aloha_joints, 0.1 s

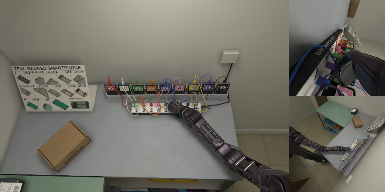R joints 11 30 52 70 10 -30 -71, 365 -716 66, -7 -88 -46, 99 -11 5, 0, tips 14 33 89, 16 45 90, 5 38 53, -9 35 47, -18 35 43. Torso joints 725. Base. Camera 478 -51 1240, 4 -52 -85, -99 7 -8
[0.192, 0.523, 0.903, 1.219, 0.166, -0.524, -1.232, 0.00, 0.014, 0.033, 0.089, 0.016, 0.045, 0.090, 0.005, 0.038, 0.053, -0.009, 0.035, 0.047, -0.018, 0.035, 0.043, 0.725, 0.000, 0.000, 0.000]

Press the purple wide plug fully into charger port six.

[0.191, 0.524, 0.903, 1.215, 0.169, -0.521, -1.233, 0.03, 0.015, 0.027, 0.090, 0.015, 0.052, 0.091, 0.005, 0.036, 0.058, -0.009, 0.034, 0.054, -0.018, 0.034, 0.047, 0.725, 0.000, 0.000, 0.000]
